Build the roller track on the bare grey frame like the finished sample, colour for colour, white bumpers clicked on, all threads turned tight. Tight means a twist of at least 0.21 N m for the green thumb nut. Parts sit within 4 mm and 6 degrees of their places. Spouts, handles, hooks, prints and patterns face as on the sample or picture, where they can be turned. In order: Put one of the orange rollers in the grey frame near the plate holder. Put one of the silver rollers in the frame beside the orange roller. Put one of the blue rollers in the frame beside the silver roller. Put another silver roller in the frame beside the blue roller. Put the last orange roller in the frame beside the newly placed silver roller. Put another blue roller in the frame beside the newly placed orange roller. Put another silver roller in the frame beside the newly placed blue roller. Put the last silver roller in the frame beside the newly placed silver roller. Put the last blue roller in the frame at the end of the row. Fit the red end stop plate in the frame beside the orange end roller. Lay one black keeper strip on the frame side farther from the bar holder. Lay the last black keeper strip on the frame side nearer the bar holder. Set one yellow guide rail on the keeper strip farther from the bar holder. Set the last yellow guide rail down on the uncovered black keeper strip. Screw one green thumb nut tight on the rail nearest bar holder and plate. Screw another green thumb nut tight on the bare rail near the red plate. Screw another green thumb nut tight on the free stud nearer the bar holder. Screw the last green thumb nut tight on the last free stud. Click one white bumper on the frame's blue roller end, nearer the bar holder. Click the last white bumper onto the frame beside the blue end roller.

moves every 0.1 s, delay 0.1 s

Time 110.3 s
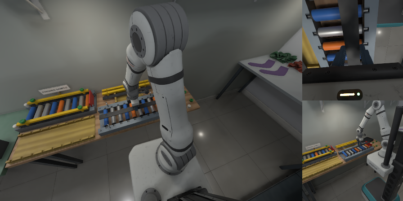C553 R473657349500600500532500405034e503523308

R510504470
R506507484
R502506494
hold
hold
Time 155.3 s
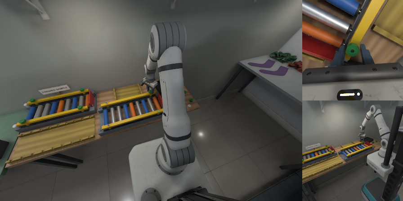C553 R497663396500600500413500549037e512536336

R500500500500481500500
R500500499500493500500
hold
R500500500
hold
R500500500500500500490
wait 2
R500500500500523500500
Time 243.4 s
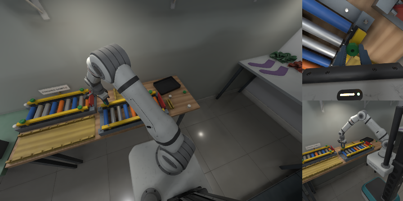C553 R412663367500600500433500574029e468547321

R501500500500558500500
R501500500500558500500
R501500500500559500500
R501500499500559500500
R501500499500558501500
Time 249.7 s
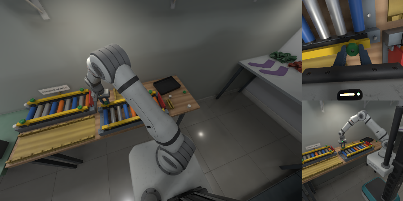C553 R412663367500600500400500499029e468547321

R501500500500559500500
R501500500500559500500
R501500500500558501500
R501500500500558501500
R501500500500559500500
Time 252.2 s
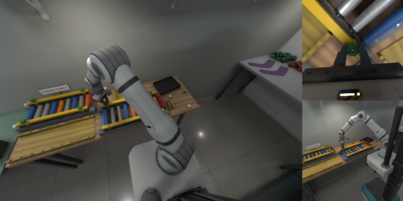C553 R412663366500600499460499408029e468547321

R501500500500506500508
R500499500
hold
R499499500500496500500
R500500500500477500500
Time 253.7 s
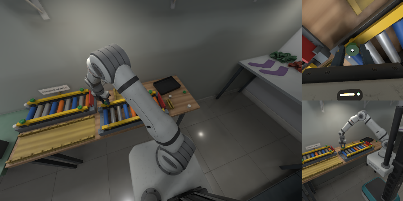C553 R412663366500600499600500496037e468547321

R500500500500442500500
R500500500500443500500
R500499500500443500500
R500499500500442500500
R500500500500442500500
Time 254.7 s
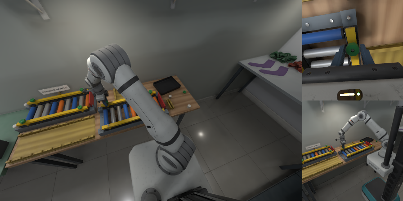C553 R412663367500600500454500589037e468547321

R500499500500442500500
R500500500500443500500
R500500500500443500500
R500500500500442500500
R500500500500445500485
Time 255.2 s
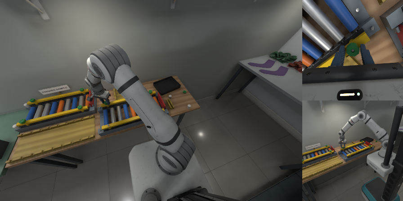C553 R412663367500600499400500505037e468548321

R500500500500461500500
R500500500500479500500
R501499500500491500500
hold
hold
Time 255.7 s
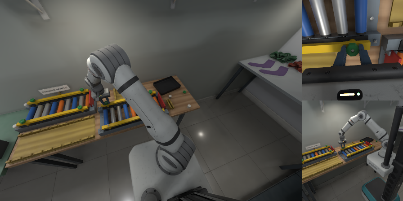C553 R412663367500600499406500466029e468548321

hold
R501499500500501500490
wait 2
R501499500500523500500
R501499500500547500500
R501500500500558500500
R501500500500558500500
R501499500500558500500
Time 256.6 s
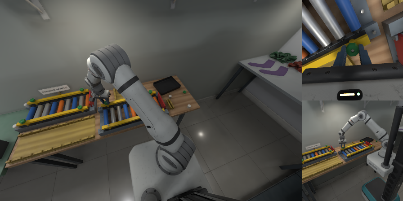C553 R412663367500600499404500528029e468548322

R501499500500558500500
R501499500500559500500
R501499500500559500500
R501499500500558500500
R501499499500558500500
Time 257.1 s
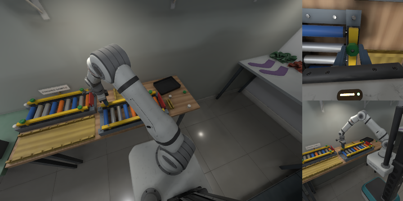C553 R412664367500600499476501597029e468548321

R501499499500559500500
R501499499500559500500
R501500499500558500500
R501500499500558500500
R501500499500559500500
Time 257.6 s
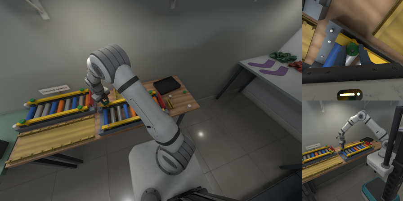C553 R412664367500600500572500570029e468548321

R501500499500559500500
R501499499500558500500
R501499499500558500500
R501499499500559500500
R501499499500559501500
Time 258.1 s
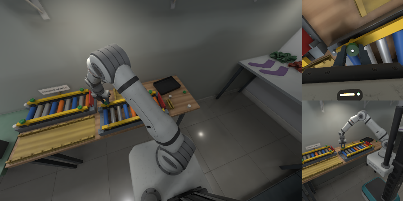C553 R412664366500600500596500473029e468548321

R501499499500558501500
R501499499500558501500
R501499499500559501500
R501499499500556501500
R501499499500543501500
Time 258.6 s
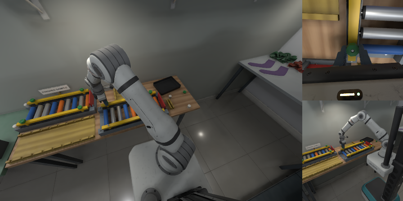C553 R412664366500600499525499403029e468548321

R501499499500528500500
R501499499500514500500
R501499499500506500500
hold
hold
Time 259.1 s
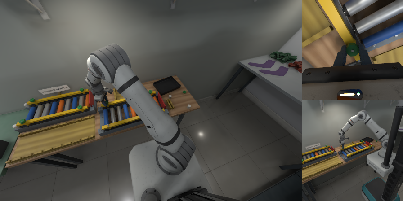C553 R412664366500600499492499400029e468548321

R501499499500503500512
hold
R501499499500502500500
R500500500
hold
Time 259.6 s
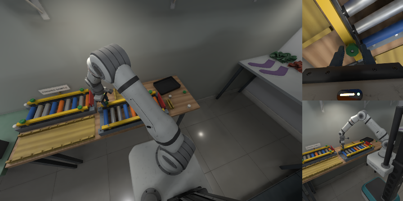C553 R412664366500600499491499400041e468547321

hold
R500496500
R500489500
R506482502500498500500
R517476505500495500500
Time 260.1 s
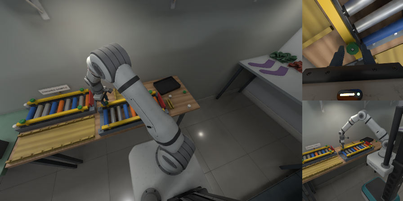C553 R413660367500600499491499400041e470545321

R532479509500492500500
R545489512500488500500
R553497515500486500500
R556500516500485499500
R556500516500485499500
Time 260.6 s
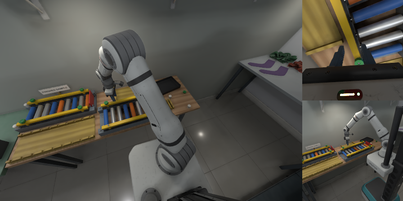C553 R435654373500600500513500401041e484537321

R555500516500485500500
R555500516500485500500
R555499516500485499500
R555500515500485499500
R555500516500485499500
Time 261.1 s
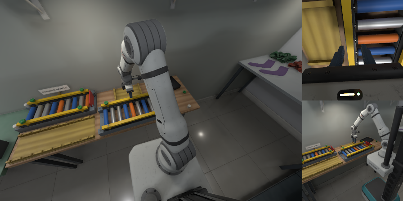C553 R464654382499600499539499408041e498532324

R556500516500485500500
R555499516500485500500
R555499516500485499500
R555500516500485499500
R555500516500485499500
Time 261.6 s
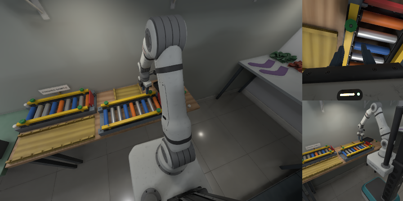C553 R493654391499600499563499422041e511531328

R555500516501485500500
R555500516501485500500
R555500516500485499500
R555499516500484499500
R555500516500484499500
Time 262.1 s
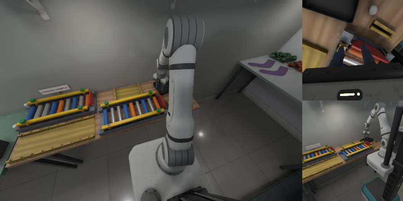C553 R522654399499600499582500442041e525533332

R556500516500485499500
R555500516500485499500
R555500515500485500500
R555499516500485500500
R555501516500485500500
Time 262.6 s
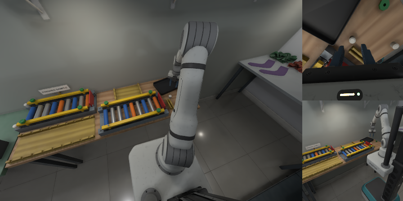C553 R551654408499600499594501467041e538538338

R555502516501485499500
R552509515501486499500
R548521514500487499500
R536533511500490500500
R522541506500494500500
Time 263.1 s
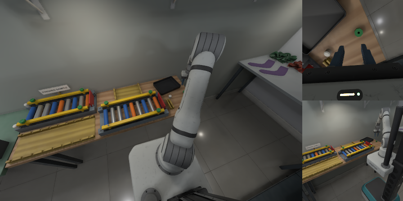C553 R575660415499600499599501489041e550546344

R510538502
R503528501501499499500
R500515500
R499505499
R500501500
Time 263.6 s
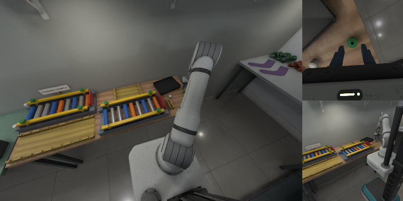C553 R579675416500600500600500493041e555556351

hold
R500500500
R499502499
R500507500
R500514500
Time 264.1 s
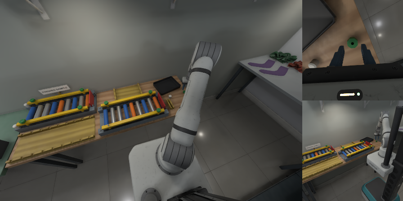C553 R579676417500600500600500493041e555557351

R500520500
R500520500499500500500
R500517500
R500510500500500500481
R500505500
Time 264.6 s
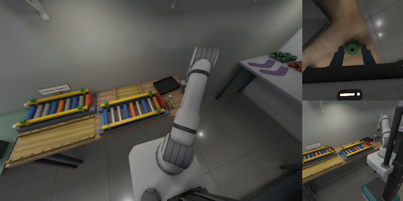C553 R579685417500600499600500493041e556563354

hold
hold
hold
hold
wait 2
R500493500500500500490
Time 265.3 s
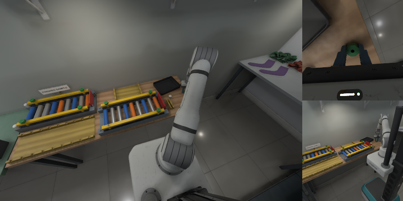C553 R579686417500600499600500493029e556563355

R500485500
R500471500
R499459499
R496450497500498500500
R489448493500496500500
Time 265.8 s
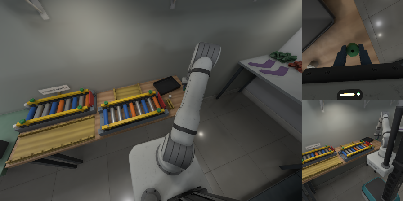C553 R579672417500600499600500493029e554553348

R477456486500491500500
R466467479499486500500
R458481474499483500500
R454492472500481501500
R452499470500481501500
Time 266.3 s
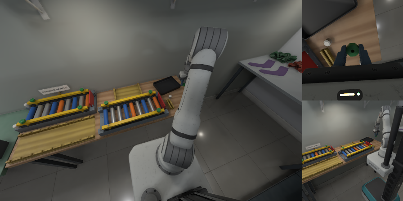C553 R565655408500600499599500512029e545540338

R452500470500481500500
R452500470499480500500
R452499470499480500500
R452500470500481501500
R452500470500481501500
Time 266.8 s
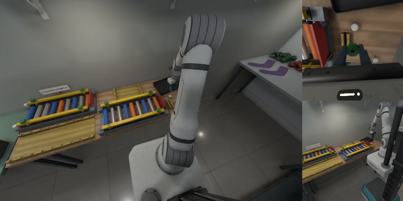C553 R538654391500600499587500549029e530529326

R452500470500481501500
R452499471500480500500
R452499470499480500500
R452500470499481501500
R452500470500481501500
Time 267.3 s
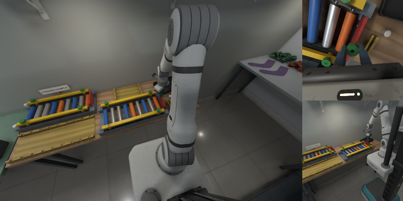C553 R513654375501600499564500577029e520524316

R452500470500481501500
R451499470499481500500
R452500470499480500500
R452500471500480501500
R452500470500481501500
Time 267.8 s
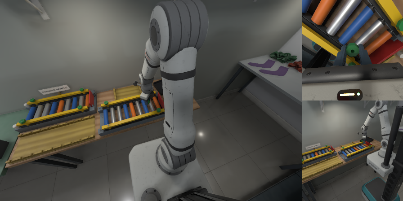C553 R488655358501600499533500594029e510521308

R451499471500481501500
R451499471499481501500
R451500471499480501500
R451500471500480500500
R450500471500481500500
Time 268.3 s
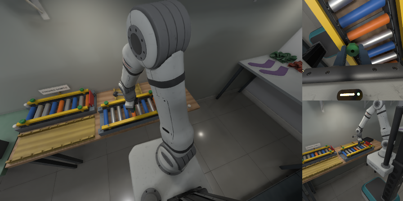C553 R463654343501600500498501600029e499522302

R451500470499481501500
R451500471499481501500
R451500471499481501500
R454502473500482501500
R460505476500484500500
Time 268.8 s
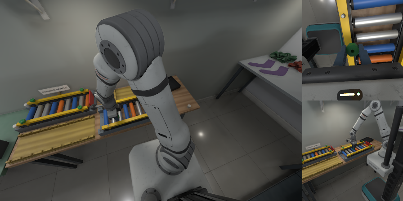C553 R438655327501600500464501593029e487525297

R472507483499489500500
R483508491499494501500
R493505497500498501500
hold
hold
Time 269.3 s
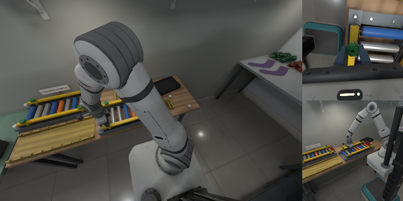C553 R428658321501600499451501587029e481528296

hold
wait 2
R500502500
R500505500
R500507500
R500507500
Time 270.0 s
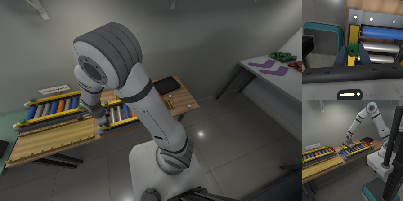C553 R428659321501600499451501587029e480528296

R500507500
R500507500
R500507500
R500505500
R500503500
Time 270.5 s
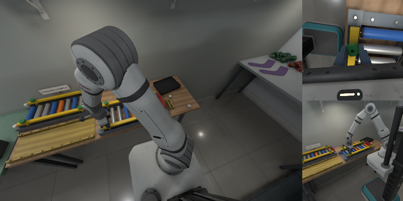C553 R428663321501600499451501587029e477530298

hold
hold
R501501500500523500500
R501501500500546500500
R501501500500557500500
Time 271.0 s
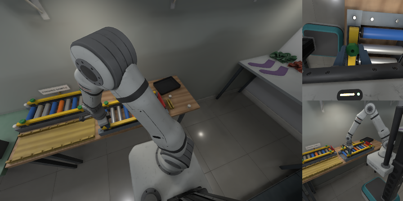C553 R428663321501600500471501596029e477530298

R501501500500558500500
R501501500500558500500
R501501500500558500500
R501501500500559500500
R501501500500559500500
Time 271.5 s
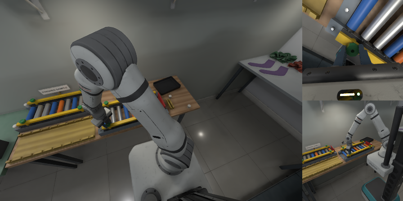C553 R428663321501600499567500574029e477530298

R501501500500558500500
R501501500500558500500
R501501500500559500500
R501501500500559500500
R501501500500558500500
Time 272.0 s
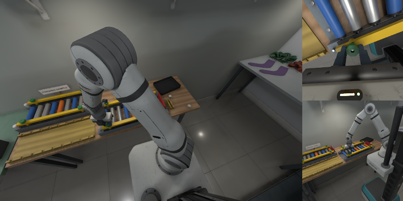C553 R428663321500600499598500478029e477530298

R501501500500558500500
R501500500500558500500
R501500500500559500500
R501500500500559499500
R501500500500555499500
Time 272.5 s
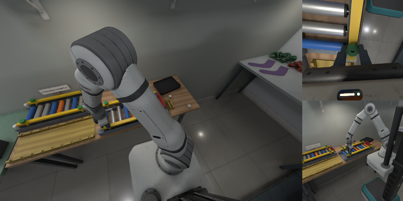C553 R428663321500600499529499404029e477530298

R501500500500540500500
R501500500500524500510
R501500500500511500508
hold
hold
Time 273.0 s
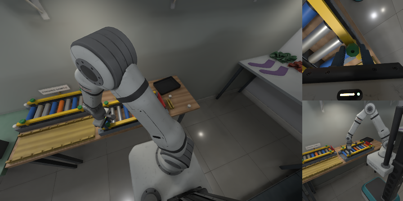C553 R428663321500600500478500402038e477530298

R500500500500496500500
R500500500500477500500
R500500500500456500500
R500500500500445500500
R500500500500442500500
